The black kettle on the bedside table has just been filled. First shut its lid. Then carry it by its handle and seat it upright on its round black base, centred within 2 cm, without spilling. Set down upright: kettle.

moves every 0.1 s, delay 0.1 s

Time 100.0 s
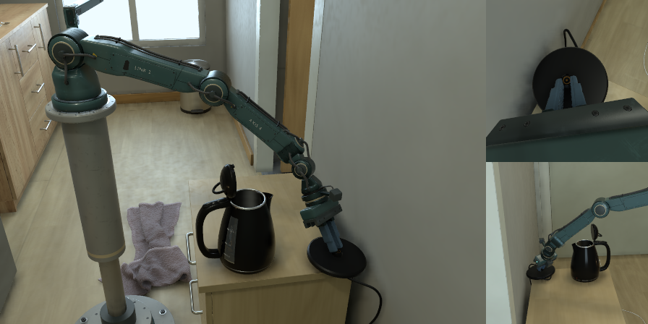C528 R560685481538581455430493429014

R490497505
R495499503500500499500
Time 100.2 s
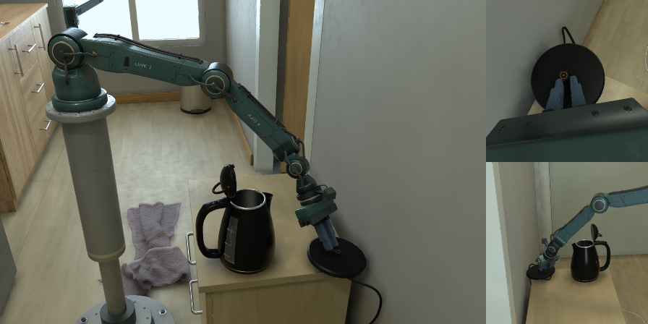C528 R558684482540580455430495429014

hold
hold
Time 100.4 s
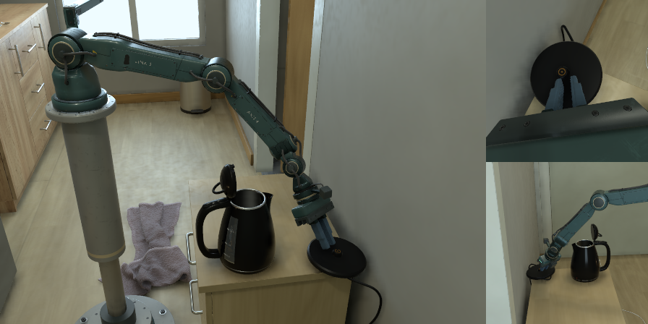C528 R557684483541580455430496429017

R505498498499498501500
R511496495499495502496
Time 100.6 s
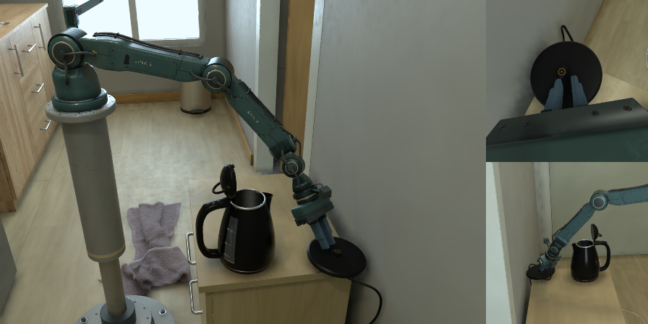C528 R556684483541580455430496429017

R517496490498491502500
R521498487498489501500
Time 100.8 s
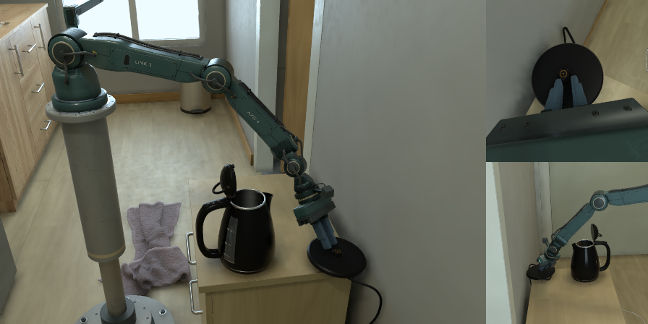C528 R558683482541580456432494427017

R519503487498490499500
R514507490499493499500
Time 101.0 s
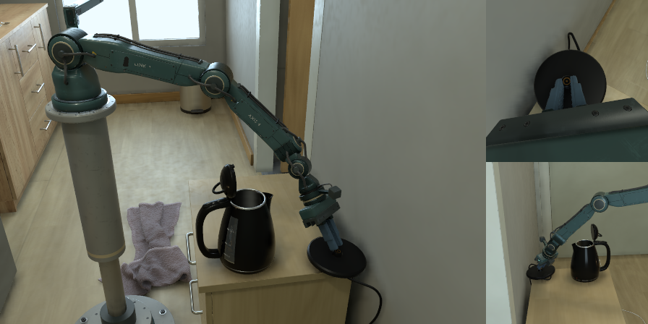C528 R562683480543579458437493422013

R509509493
R505508495
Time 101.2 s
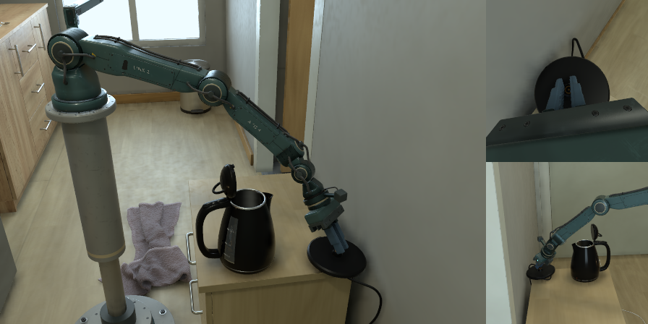C528 R565684478546579459442492419013

R500506499
R496503502500501500500
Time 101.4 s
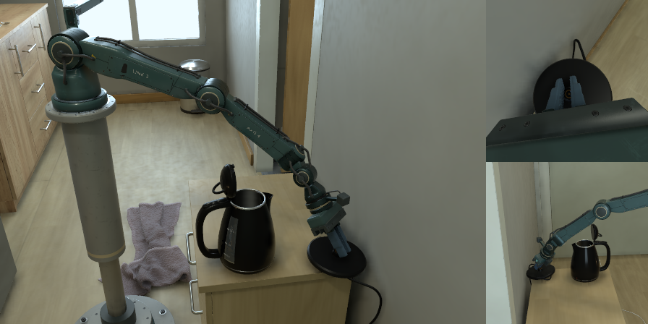C528 R566686477546579460442492419013

R493500505500502500500
R490500506500503500500
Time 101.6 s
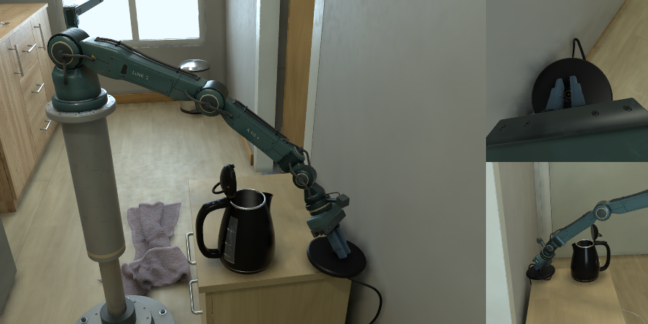C528 R566686477546579459442492419013

R490500505
R492500504
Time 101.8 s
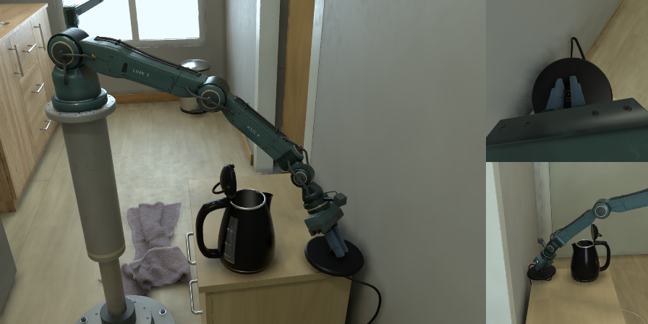C528 R564686478546579459440492420013

R495500502501501501500
hold
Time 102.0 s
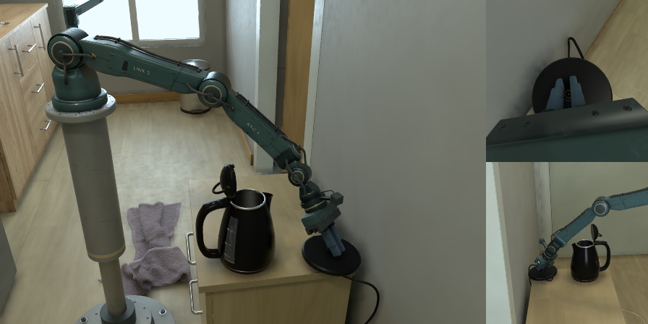C528 R563686479546579458440492420013

hold
hold
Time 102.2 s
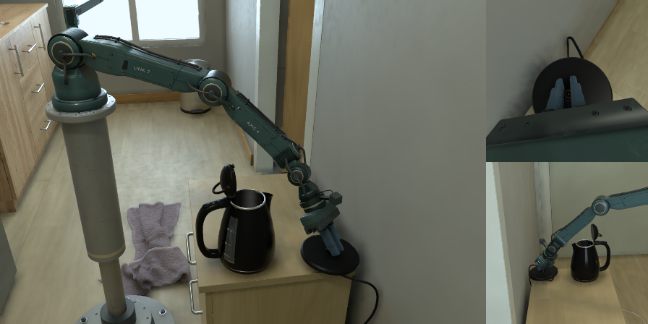C528 R562686479545579458439493421013

R497500501500502500500
R494500502500504499500
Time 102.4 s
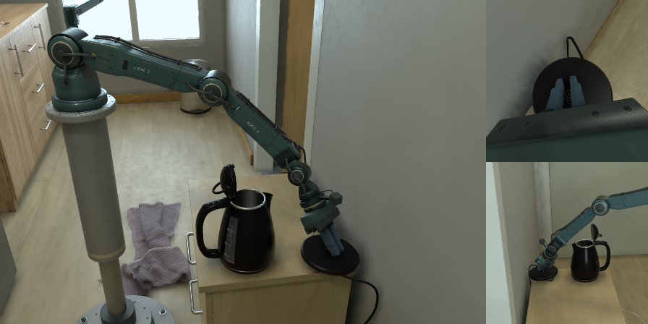C528 R562686479545579458439493421013

R490501504500506499500
R487501505500507499500
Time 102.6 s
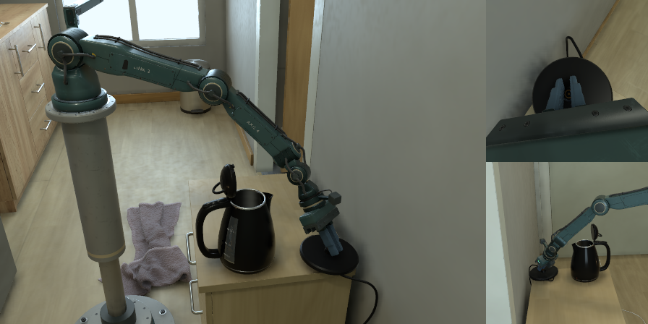C528 R561686479544579457437493422013

R487501505500507499500
R490500503500506499500
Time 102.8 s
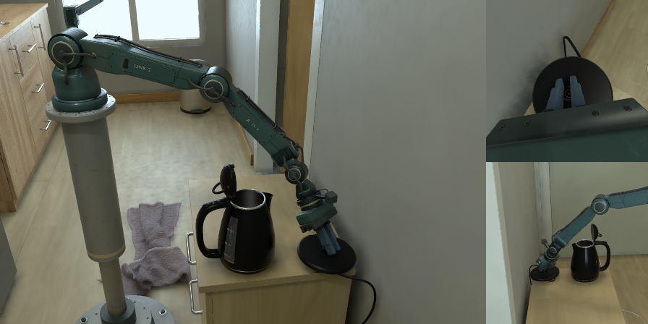C528 R559686480543579456434494425013

R495496502
R498491501
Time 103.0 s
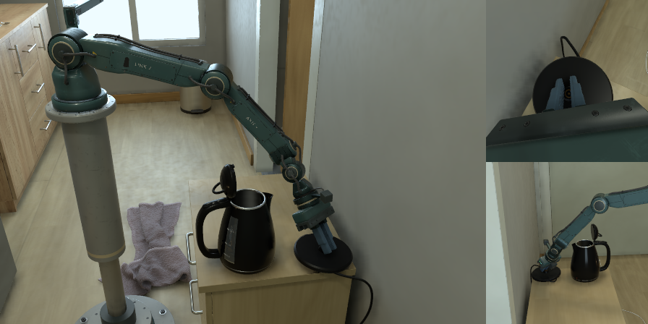C528 R557686481542578454431494428013

R500485503500502500500
R499481506500503500500
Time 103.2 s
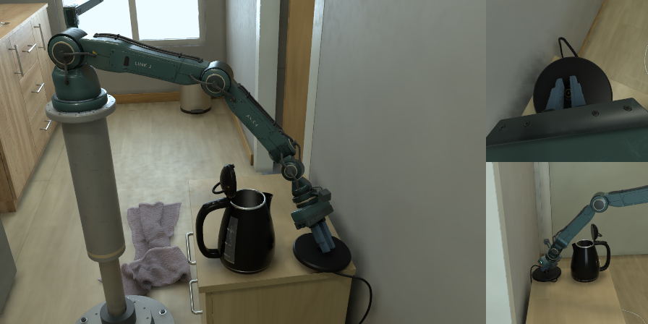C528 R556685481541578453430494429013

R496478512501505501500
R493477516501507501500
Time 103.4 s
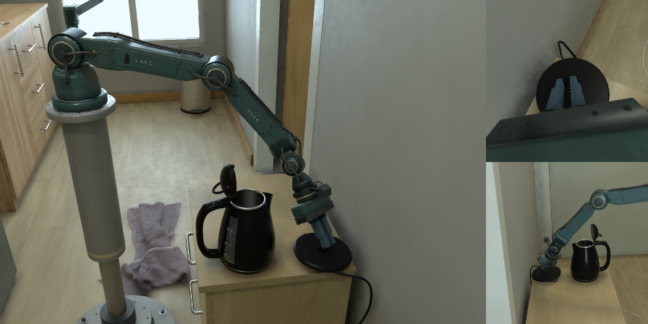C528 R556681482540578453429494430013

R493481516500507501500
R495487511500505501500
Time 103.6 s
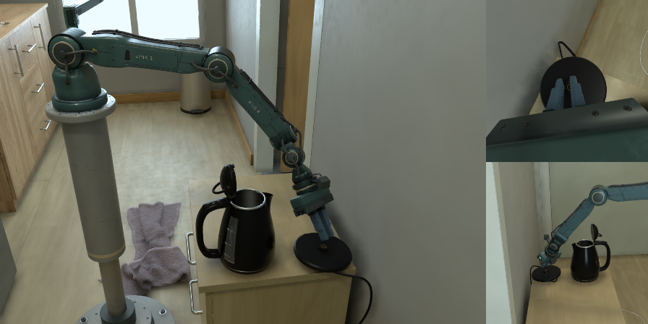C528 R555677485538579452426494433013

R497494505
R500497502
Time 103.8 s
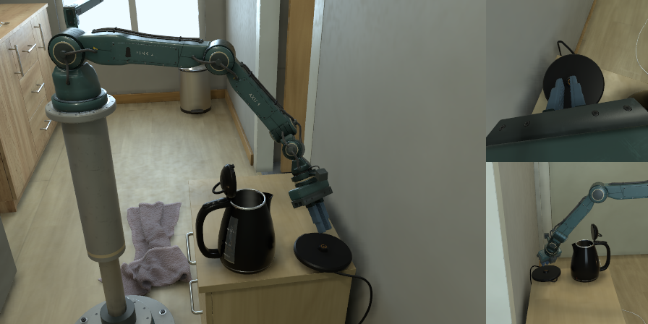C528 R554674487535579450423494436013

hold
hold
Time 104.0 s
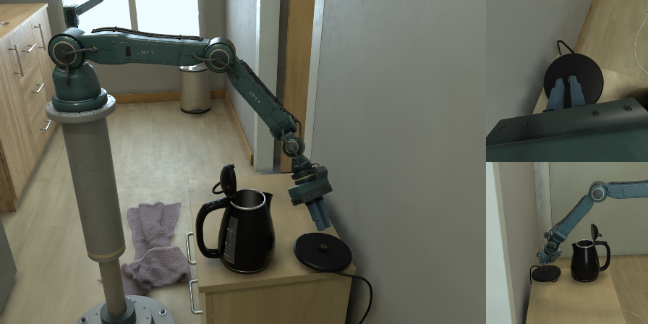C528 R553673488535579450423494437013

hold
R499496503503505496500
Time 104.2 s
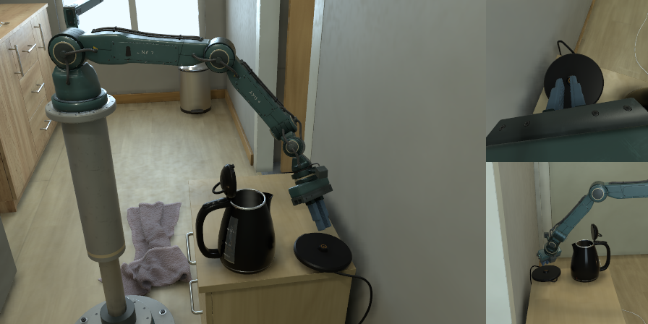C528 R554673488535579450423494437013

R498490507507512490500
R496481512513522483500
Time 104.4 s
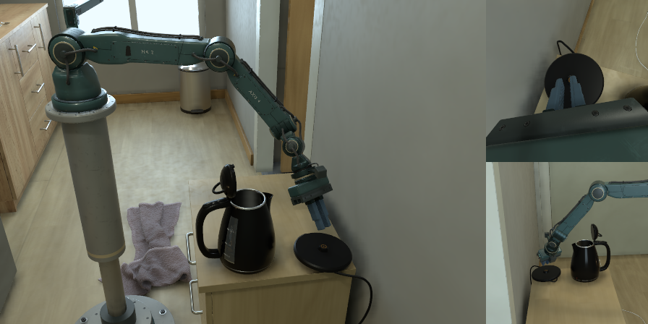C528 R553672489535579450420498440013

R493475515518529478500
R490472515521533475503
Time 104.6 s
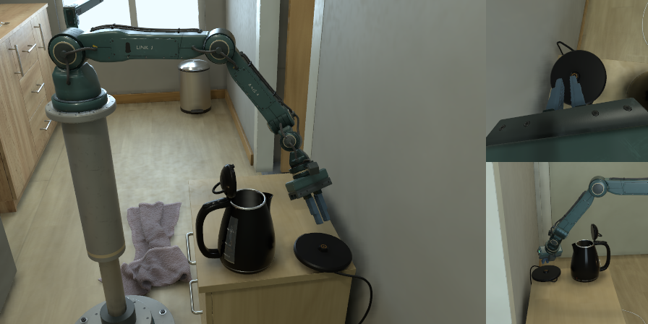C528 R552668491538579452413513453013

R487471514523535475500
R484470513524537475497
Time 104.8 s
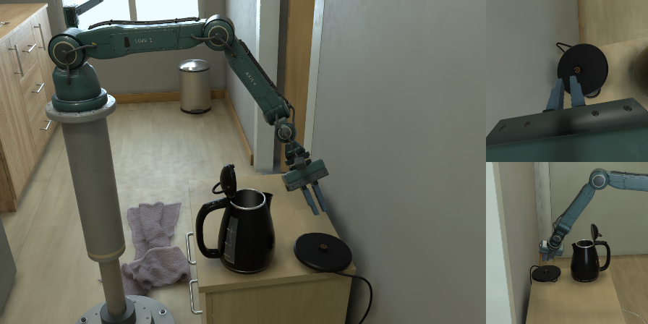C528 R550663494541579455409534477013

R482470511526537475500
R480471509527537476496
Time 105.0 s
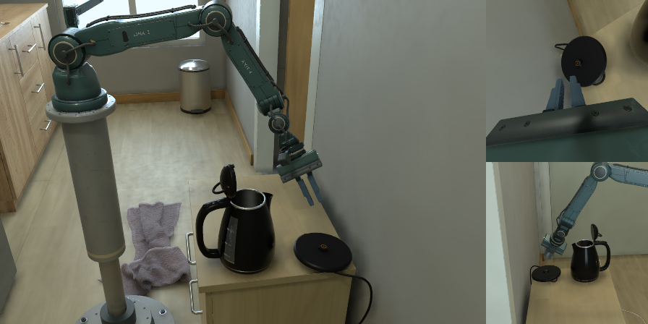C528 R547657497543580458414550506016

R478470506528539477500
R476470506529540478500
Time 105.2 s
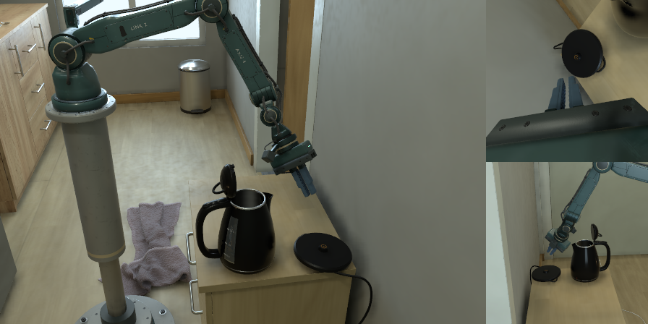C528 R543651498546580462428559535008

R474471504531540478500
R472471502533541478500
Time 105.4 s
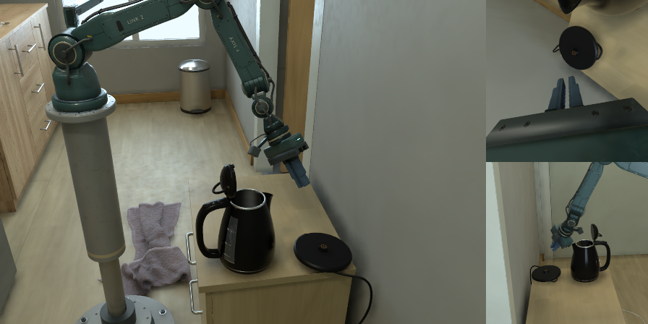C528 R538646499548580465450558564008

R471471501534542479500
R470472500535543481500
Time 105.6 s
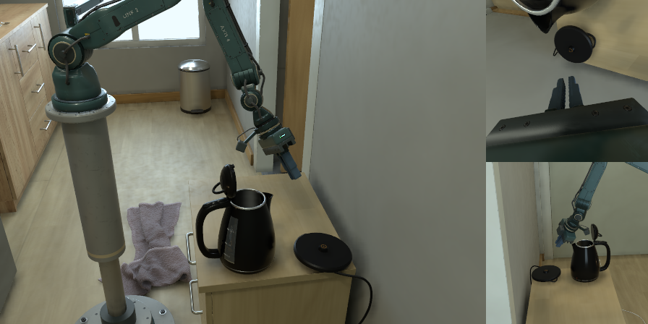C528 R533640500551580469478547585008

R468473499537544482503
R467473498538544483503
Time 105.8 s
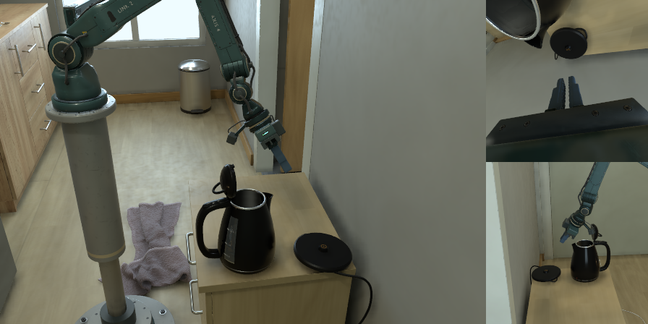C528 R527634499553580473509526596008

R467474496538544484503
R466474494539544486503
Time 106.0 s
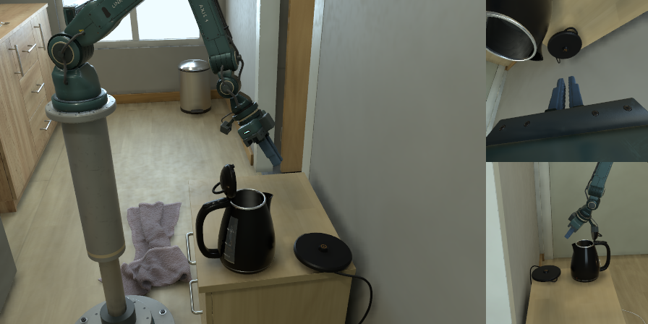C528 R520629499555581478538499592008

R466476493540544488496
R465478492540544490500
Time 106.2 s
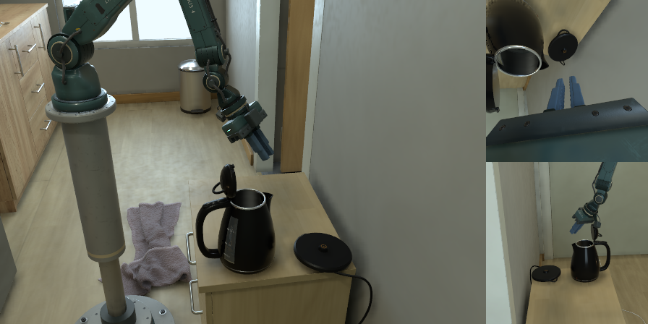C528 R513624498557581483562472573011

R465480490539544491500
R464481489539544493500
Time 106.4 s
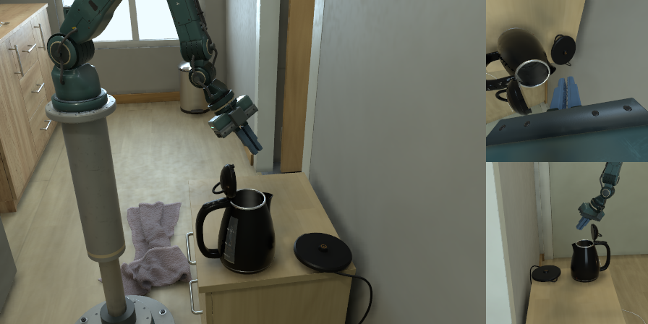C528 R507620496558581488577452542004

R463483486541544495500
R463486484541544496500
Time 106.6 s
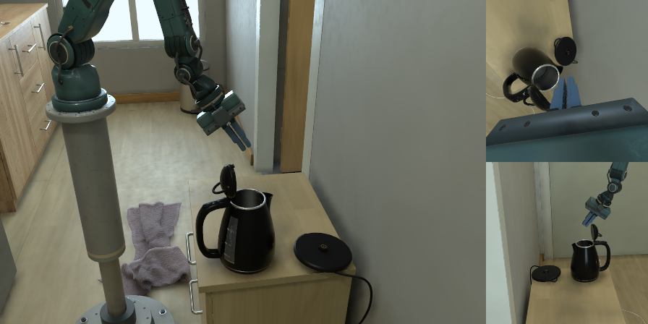C528 R500616494558581492581442505004

R465491480541544497495
R467498478540543499500
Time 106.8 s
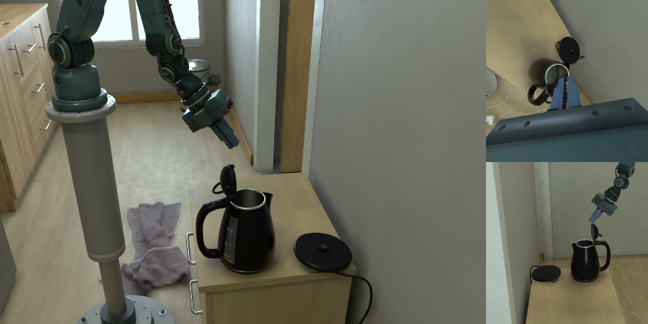C528 R492614490559581497575444465004

R471507474541544501500
R478516472541544503500
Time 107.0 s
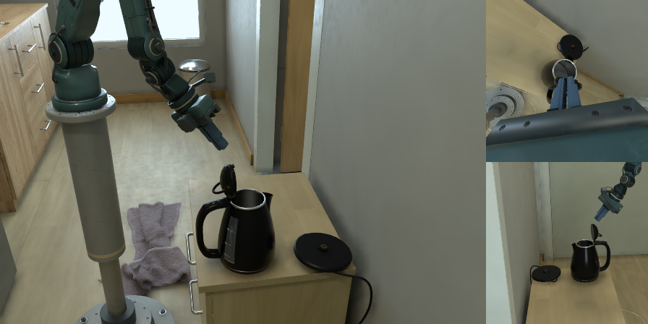C528 R486614486559581502560459431001

R487520475535537504500
R494518482525527504500
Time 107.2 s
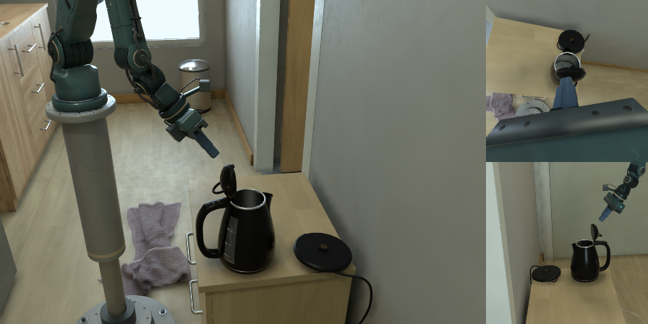C528 R482617480558581507537482409000

R499511491514515502500
R500505496506507501500
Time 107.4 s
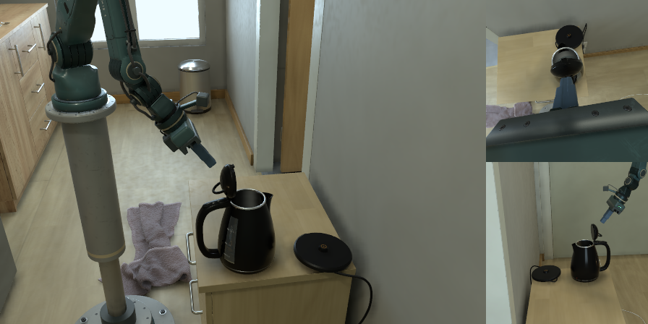C528 R481620477558581510522497402000

hold
R500500500
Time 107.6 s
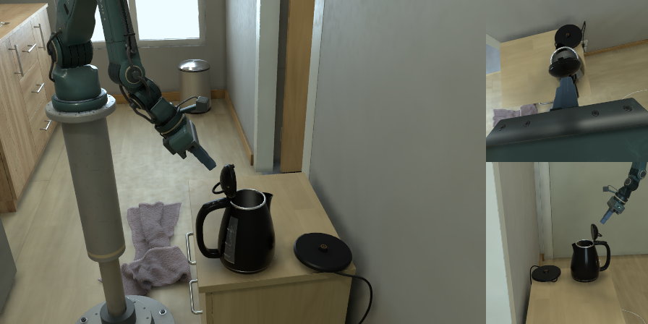C528 R481621477558581511518501402000

hold
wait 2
R505503501
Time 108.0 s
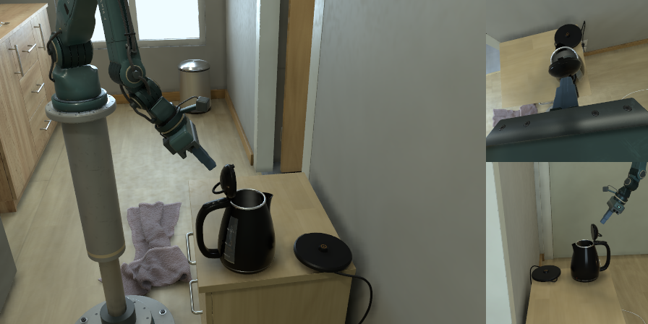C528 R481621477558581511518500402000

R511506503
R520509505500500501500
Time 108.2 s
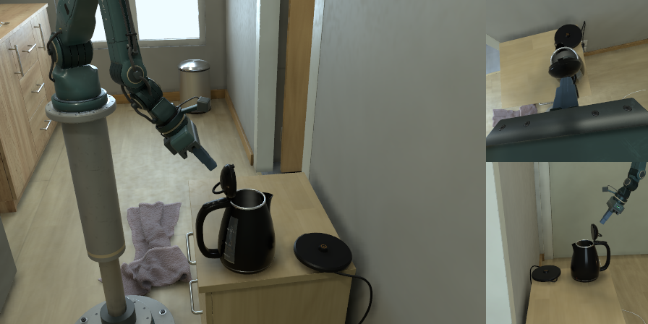C528 R483622477558581511518500402000

R527510507
R531509508500500499500
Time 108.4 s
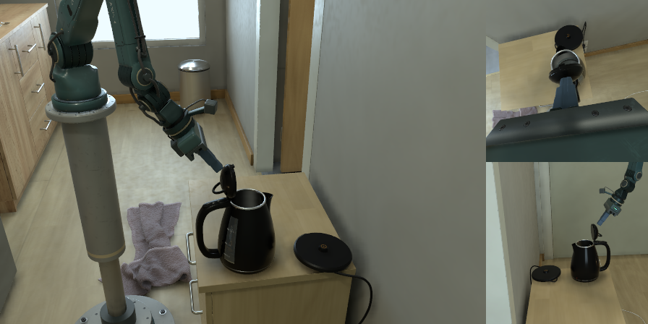C528 R487623478557581511518500402000

R532508509500500498500
R532510509500500497500
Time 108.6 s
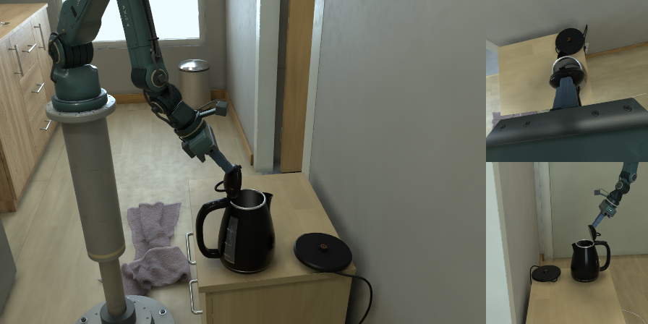C528 R493625480558581511518500402000

R530512508500500497500
R526518507500500497500
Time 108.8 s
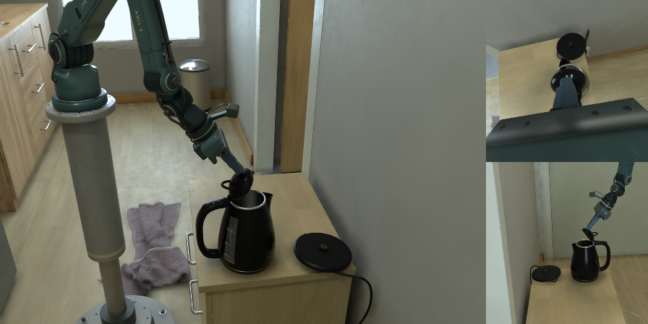C528 R499627482559580511518500402000

R523521506501500497500
R516520505
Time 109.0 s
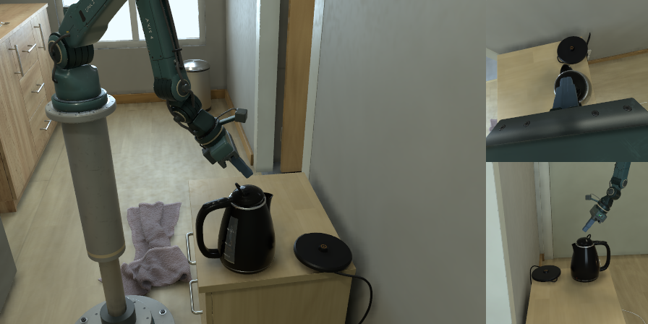C528 R504631483561579511518500402000

R510516503500500498500
R505514502
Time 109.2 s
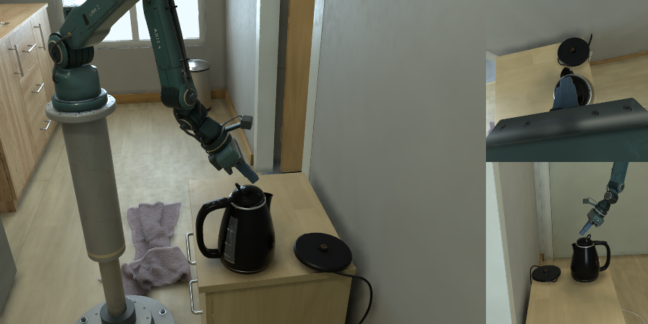C528 R507634484562578512519500402000

R503513500500500499500
R501512500
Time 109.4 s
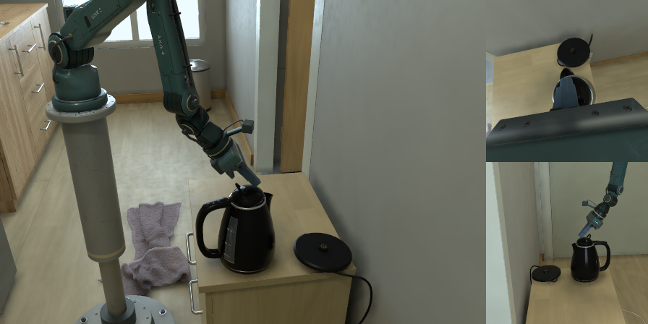C528 R508637484562577512518500402000

R501510500500500499500
hold
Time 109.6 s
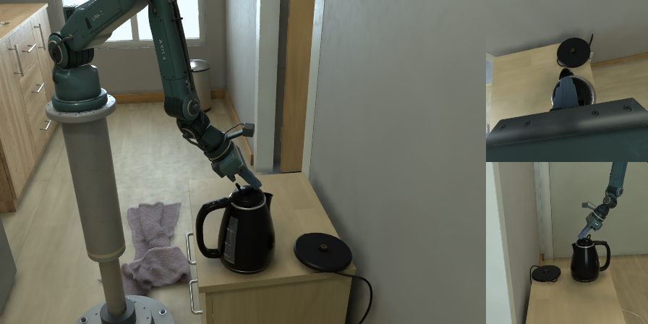C528 R509639484563577512518500402000

R498507500
R498504500
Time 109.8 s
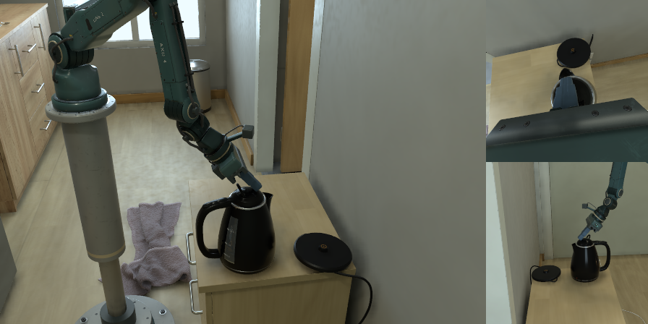C528 R509639484564576512519500402000

hold
hold
R495498500500500502510
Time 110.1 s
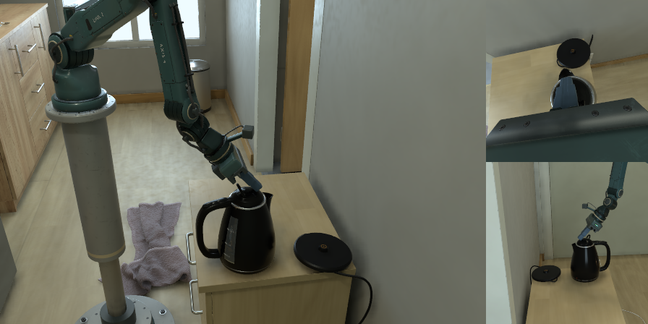C528 R509640484564576512519499402000

R492492499500499502518
R489482497
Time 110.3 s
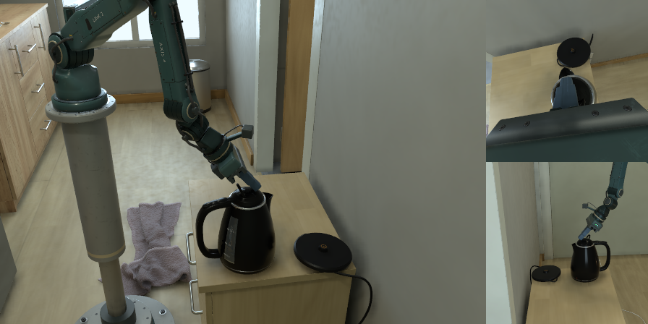C528 R508639484563577512519500402000

R485474496500499502537
R478475494500498502500
